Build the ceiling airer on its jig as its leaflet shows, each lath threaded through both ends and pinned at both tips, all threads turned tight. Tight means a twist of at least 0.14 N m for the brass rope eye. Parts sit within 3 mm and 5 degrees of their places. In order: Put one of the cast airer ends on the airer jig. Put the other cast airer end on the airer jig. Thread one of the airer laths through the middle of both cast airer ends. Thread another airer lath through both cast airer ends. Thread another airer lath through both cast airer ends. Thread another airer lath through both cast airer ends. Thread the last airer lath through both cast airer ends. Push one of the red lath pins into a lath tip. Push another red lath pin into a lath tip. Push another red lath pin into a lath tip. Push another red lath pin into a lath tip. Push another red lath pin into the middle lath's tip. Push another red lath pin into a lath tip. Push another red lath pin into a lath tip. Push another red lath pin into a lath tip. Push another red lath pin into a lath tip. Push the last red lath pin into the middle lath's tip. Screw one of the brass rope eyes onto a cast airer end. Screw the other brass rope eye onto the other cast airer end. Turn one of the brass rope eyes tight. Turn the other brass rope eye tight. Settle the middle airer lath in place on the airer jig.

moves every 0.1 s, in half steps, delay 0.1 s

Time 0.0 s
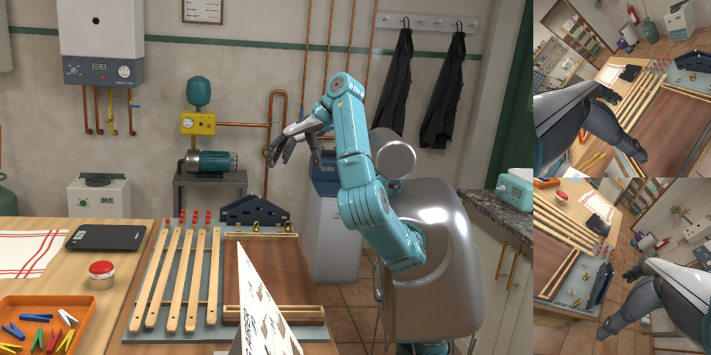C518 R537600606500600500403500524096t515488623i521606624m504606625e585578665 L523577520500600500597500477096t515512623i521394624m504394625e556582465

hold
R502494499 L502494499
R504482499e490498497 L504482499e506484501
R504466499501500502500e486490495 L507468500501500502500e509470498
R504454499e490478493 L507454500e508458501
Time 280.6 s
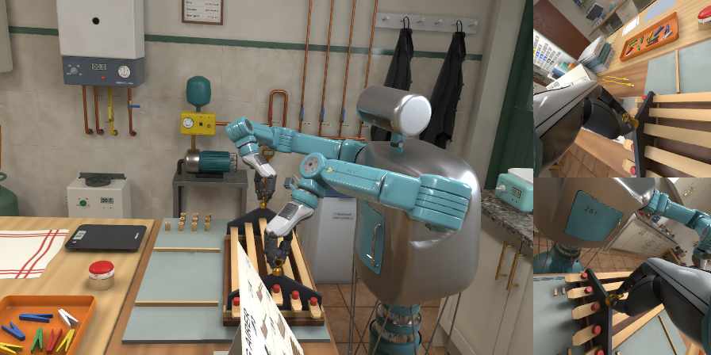C518 R505621573500600501563501423004t515533625i516560626m506544574e521591648 L514621473500600500575500566005t516467625i516439626m506456575e586570439

R498500501497610500500 L499500498501610502500
R500500500498606501500 L499500498501606502500i500502499e545538480
R500500500498602501500i499500499 L499500498501602502500t499499499
R500500500497600500500 L499500498501600502500
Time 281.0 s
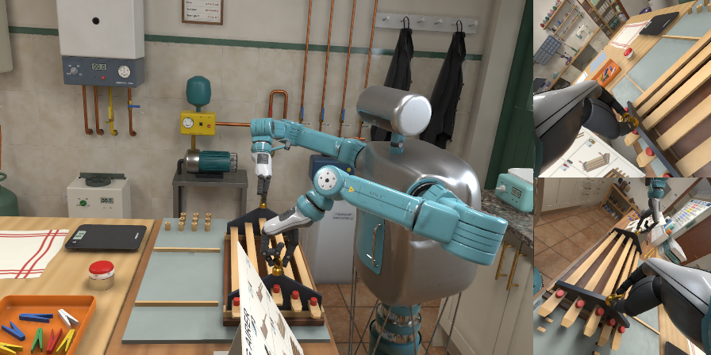C518 R505621573500600501489501401004t514533625i516560626m506544574e528586663 L513621473500600499600500493005t516467625i515439625m506456575e599581432

R500500500497600500500e506460495 L499500498501600502500i500500499
R500500500499602498500 L497500500501602502500t500495499i501504499m500500499
R500500500500608500500t502501499 L497498500500608500500t500489497i501510497m500500497
R500500500500612500500e477448424 L498498501500612500500t501481494i503518494
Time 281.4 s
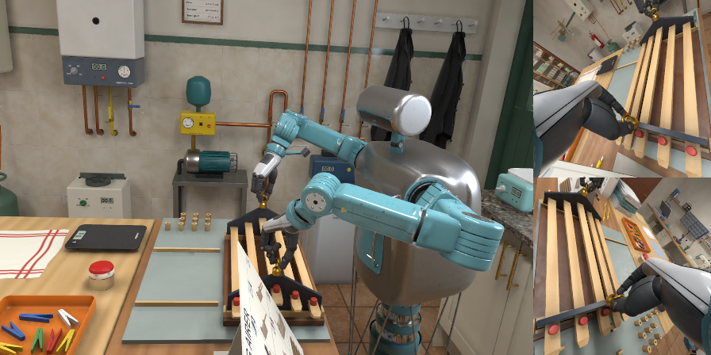C518 R505621573501600500426501433004t514533625i515561625m506544574e530578663 L513621473500600499570500428005t516467624i516439625m506456575e596583433

R502500499500614500500 L498500501502614499500t502477491i504521491m500500497
R502500499500616500500 L500500503500616500500t500485494i502513494m500500497
R502500499500616500500t501506499i501495499m500500499e491448389 L500498503500616500500t500494498i501507498m500500497e401490558
R502498499501594502500t501512496i502489496m500500497e507440407 L500498503499594498500t500499500i500502500m500500497
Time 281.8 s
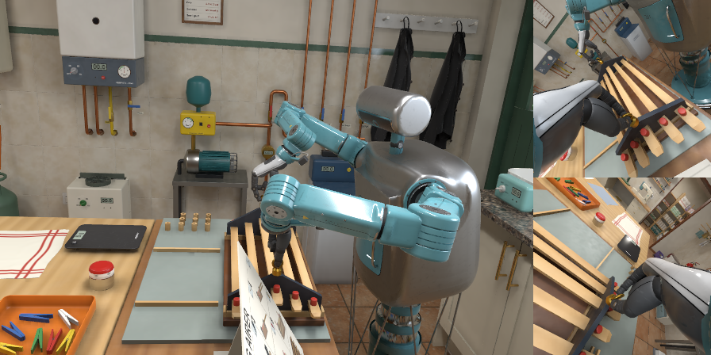C518 R505621573501600499400501509005t515533624i515561625m506544574e525569645 L513621473499600500496500400000t516456621i517448622m506456571e577583439

R501498502503550500500t502518494i503484494 L500498503499550498500t500501501i500499501m500500497
R501500502502496499500t501508498i501494498m500500499 L501498502497496500500m500500499
R498500501499438498500t501495501i499506502m500500502e508506554 L500498500497438500500t499498499i500501499m500500501e551496464
R500498500500400500500t500492502i498509503 L502498499499402498500t500499499i500501499m500500502
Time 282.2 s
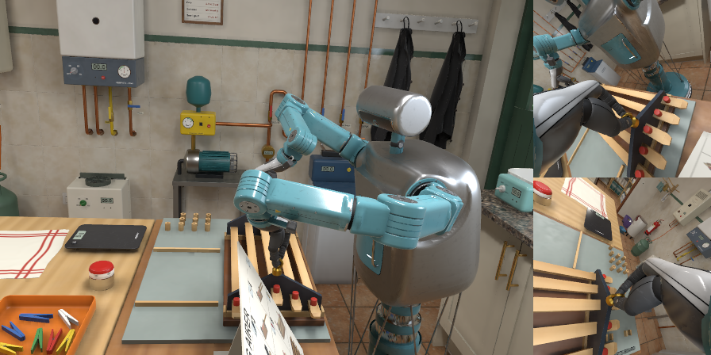C518 R505621573500600500411500545000t515541622i517551622m506544572e526562634 L513621473499600501459500409000t517459623i517447624m506456568e568581445

R501498502500388500500t500492501i498509502 L502500499502388499500t500500499i500499499
R500500500500386500500t500491501i499510501e520548605 L500500500500384500500t500501500i500498500e598504453
R500502500499384498500t500489501i499511501 L500500500500384500500t500502500i500498500
R500500500497386500500t500491501 L502498499501388502500t500511501i499489501m500500502
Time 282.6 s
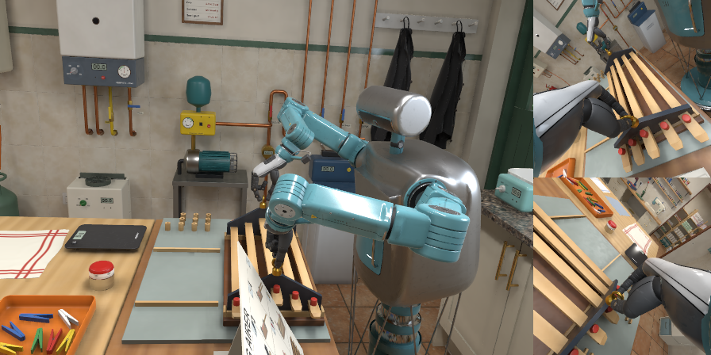C518 R505621573501600501404501472006t515532624i515562625m506544574e529568654 L513621473500600499533499406000t516460622i517445623m506456570e586582436

R497500500497392500500i500506500e516546553 L500500500501394502500t500518501i498482502e544508489
R497498500498398501500t500497500 L500500500503398500500t501521501i498479502m500500502e540498492
R497498500498400501500e489550506 L500500500503400500500t500513501i499488501m500500502
R499498498497400500500 L502498499501400502500t500503501i500499501
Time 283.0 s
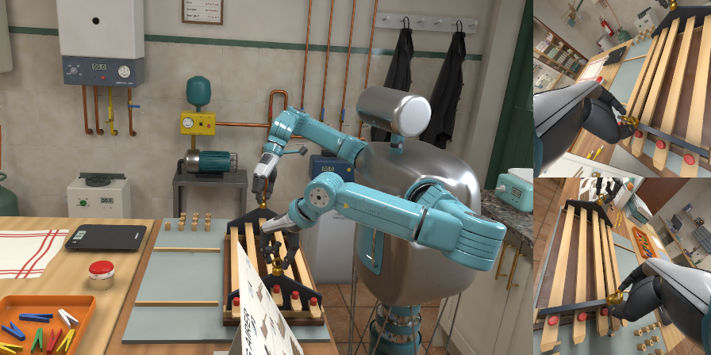C518 R505621573500600501452501412019t515523624i515571625m506544574e532577665 L513621473501600499590499456018t515476623i515429625m506456571e599583432

R499504498499398498500 L500500500500398500500m500501502
R499502498500394500500 L498500501500394500500t500497500i500504500
R499500498500390500500 L500500500500390500500m500500501e435444534
R500500500500386500500t501502500 L500500500500386500500i500502500
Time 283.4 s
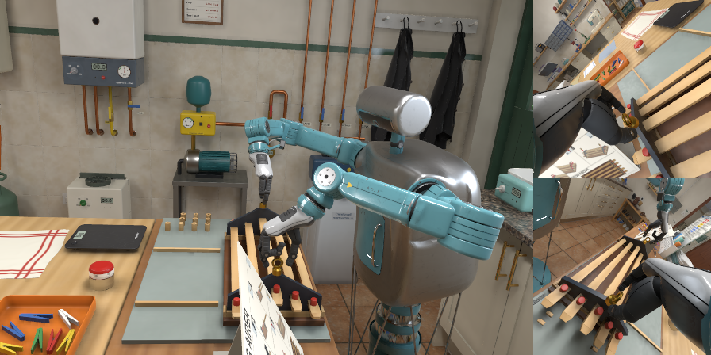C518 R505621573500600500524500403020t515522624i515571625m506544574e526587659 L513621473500600500596500528022t516479624i515428626m506457574e595577434

R502500499500384500500t501507500i500494500 L500500500500384500500t500494500i500507500
R500502497501386502500t500511500i500489500 L500502500499386498500t499489500i500511500e411452565
R500500497501418502500t500502500i500498500 L500500500499418498500i500506500
R500500500501464502500t501512497i502489497m500500499 L501498502499462498500t499497500i500506500
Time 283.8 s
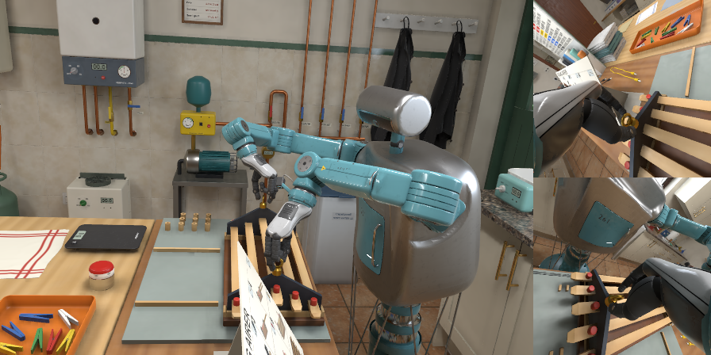C518 R505621573501600499587499452012t515528624i515567625m506544574e518590639 L513621473499600501545500589013t515474624i515434626m506456574e578566445

Rt500501500i500497500m500500501 Lt500497500
Rt500506498i500493498m500499500 L500500500500500500500t501497499i501506498
R498500501501532502500t501517494i502483494m500500498 L497502500500534500500t500501500i500501500
R498500501503578500500t500499501i500501501m500500501e516496573 L499502498500578500500t500499500i500502500
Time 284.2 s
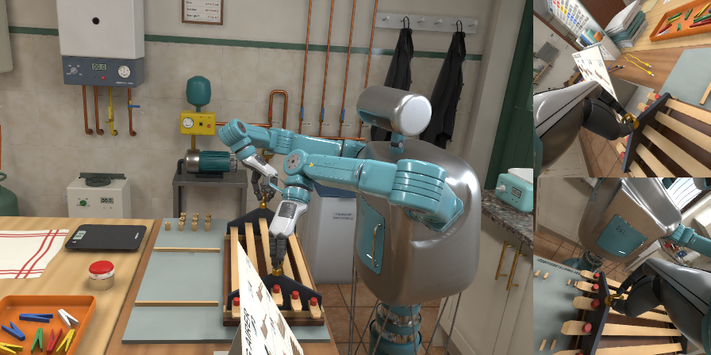C518 R505621573500600499594499466003t516534623i516560624m506544574e518590634 L514621473499600500530500595004t515468624i516440625m506456574e575564448

R501500502502606499500t500503500i500498500m500501500 L503498500500606500500t501492498i501508498m500500498
R501500502500614500500t502513495i502488495m500500498 L503498500500614500500t500499500i500499500m500500499e588552443
R500500500498614501500t503520490i503481490e540486595 L500500500500612500500m500500501
R500498500497612500500t503515494i503487494m500500497 L500500500501610502500t499501501i499496501
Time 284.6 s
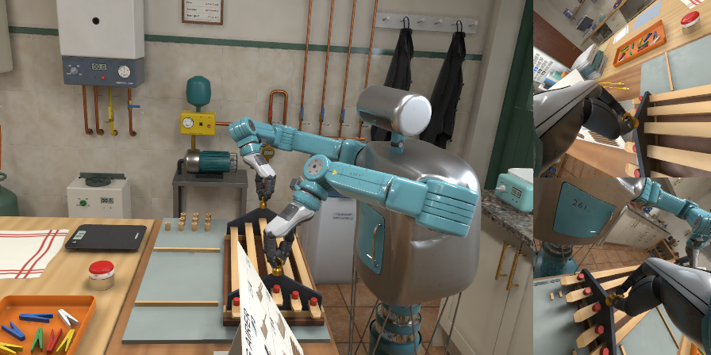C518 R505621573500600501553501416000t514540622i517553623m506544573e522589651 L513621473500600500583500556001t516465624i516443625m507456573e589572438

R500496500497608500500t501507498i499495498m500500497 L499498498501608502500t499500501i500497500
R503496500497604500500t501503500i497498500m500500497e533458540 L499500498501604502500
R500496500498600501500t502501500i498500500m500500497 L499500498501600502500t498500500
R500496500497600500500t503500500i499502501m500500497 L497500500503600500500i500501500
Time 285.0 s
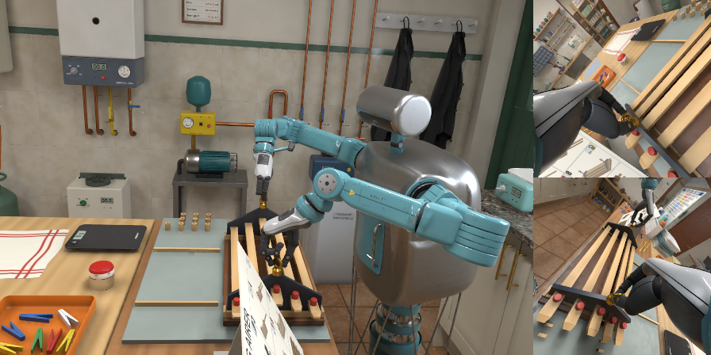C518 R505621573500600501478501402000t514543621i518550622m506544569e530583664 L513621473500600499598500482005t516467625i515438625m507456575e599581432

R500498500497600500500t503498501i499504502m500500497 L497500500503600500500
R500498500499606498500t503497501i499505502m500500497 L497500500500606500500t498499499i500502500
R499498498500612500500t503497502i499507503m500500499e480446427 L497500500500612500500t498498499
R499500498500614500500t504497501m500500502 L498502501502614499500i500502500
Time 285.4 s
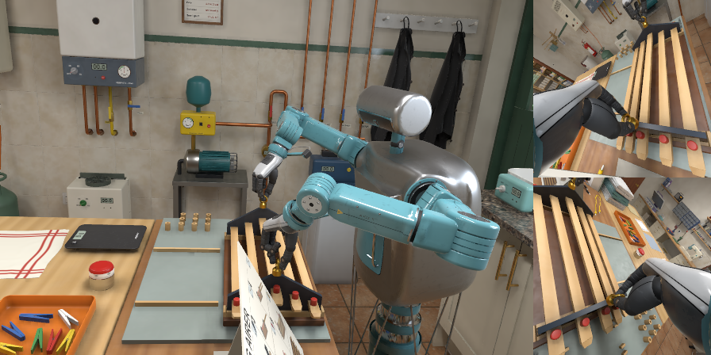C518 R506621573501600500419501442000t513540622i517551623m507544565e530575661 L513621473499600499561500421006t516468625i515438626m507456575e593583433

R499500498500616500500t503498501i499506502m500500503e480448397 L497500502502614499500
R500500500500616500500t501499500i499501500m500500504 L498500504500616500500t497497500
R502502499502608499500t501498500i499503500m500500503e496454395 L498500504500608500500i500502499e410486556
R502502499502570499500m500500503 L500500503500570497500
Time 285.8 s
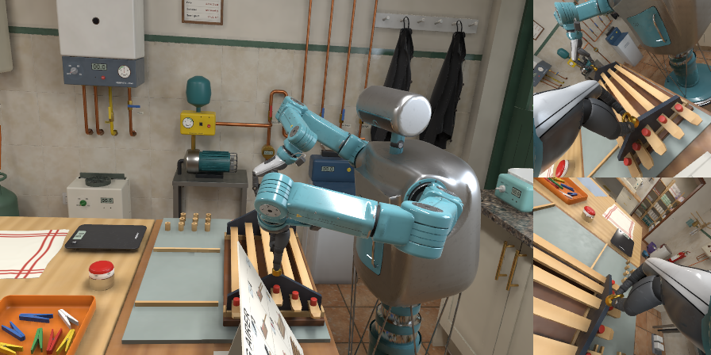C518 R505621573500600499402500521000t514537624i516556625m507544568e526564641 L513621473498600500483500401005t515467625i515438626m507456575e575582441

R501500502503520500500 L501498502499520498500t498500499i500501499
R501502502500458500500t501496501i499504501m500500502e505504536 L501500502499460498500t498507499i499494499
R500500500500412500500t501491501i499509501m500500502 L500500500499412498500t499513499i499488500e568500453
R501500502500390500500t501488501i500512501m500500502 L502498499500390497500t500512499
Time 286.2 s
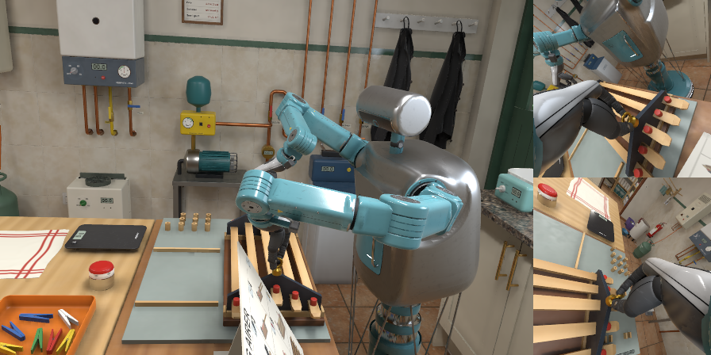C518 R505621573500600500407500538002t514534624i516559625m507544571e527561636 L513621473499600500466500406005t514468624i515439625m507456575e570581444

R501500502500386500500i500510500m500500502e518542607 L502498499502384499500t502506500i500494500
R500502500500386500500 L500500500500384500500i500499500
R499498498497386500500m499500502 L501500502500386500500e585502473
R498500501497392500500 L501500502503394500500
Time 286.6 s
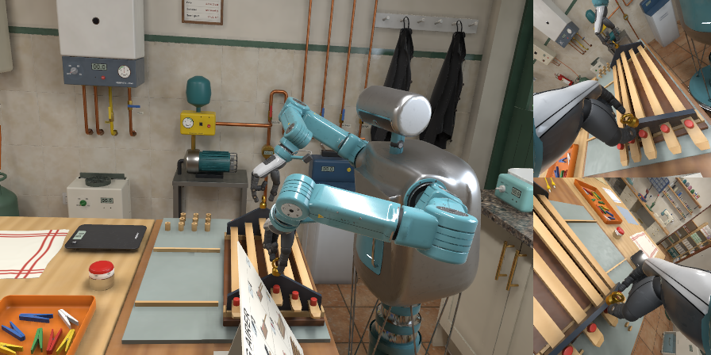C518 R505621573500600501408500460019t515523625i516571625m507544573e530568656 L513621473500600499544499410021t514479624i515428625m507456575e589582435

R498500501497400500500 L501498502504400502500
R497500500500402500500 L500500500501404502500
R496498498500402500500e477562490 L500500500500402500500
R497500500497400500500 L500500500500398500500
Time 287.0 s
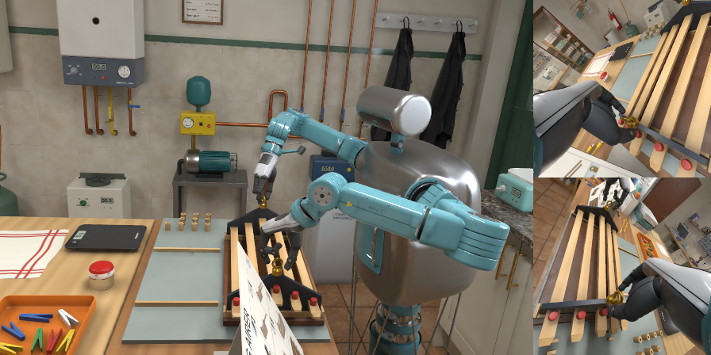C518 R505621573500600501460501408020t515522625i516572625m506544575e532579665 L513621473500600500593500464021t515478624i515429625m507456575e599582432

R500502500499396498500 L500500500500396500500e468458517
R500502500500392500500 L500500500500392500500
R500500497501388502500 L499498498500388500500
R500502497500386500500t500506500i500497500 L500500500500386500500t500497500i500503500e416444551
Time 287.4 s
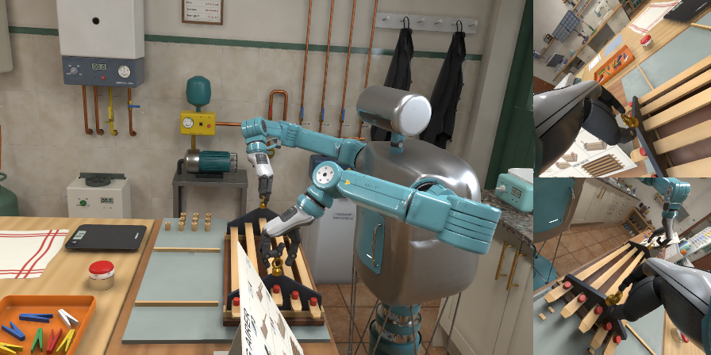C518 R505621573500600500533500406021t515522625i516572625m506544575e525589656 L514621473500600500593500537021t515478624i515429625m507456575e593575435

R502502499500384500500t500507500i500491500 L500500500500384500500t500491500i500509500
R500500500501398502500i500489500 L500500500499398498500t500498500i500503500
R500498500501440502500t500506500i500496500 L500500503499440498500t501488497i502512497m500500498
R500500500t500505500i500496500 Lt500499500i500503500m499500500
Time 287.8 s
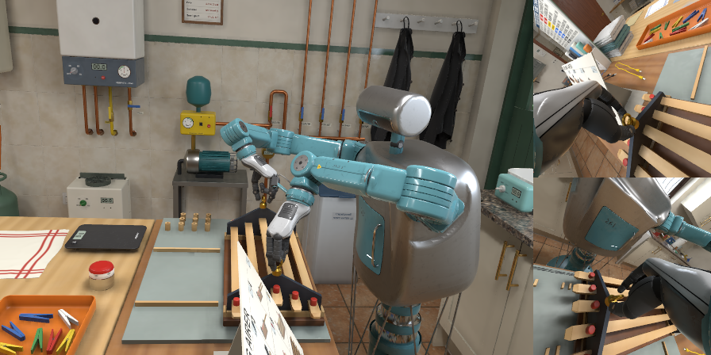C518 R505621573501600499591498458011t515528625i516565625m506544575e518591636 L513621473499600500539500592013t515473624i515434625m507456575e577566446

Rt500507498i500494498m500500499 Lt500498501i500502501
Rt500501500i499500500 L500500500500500500500i500500502m500500501
Rt500504499i500497499 Lt500498500i500502500
Rt501512496i502490497m500500498 Lt501493499i501508498
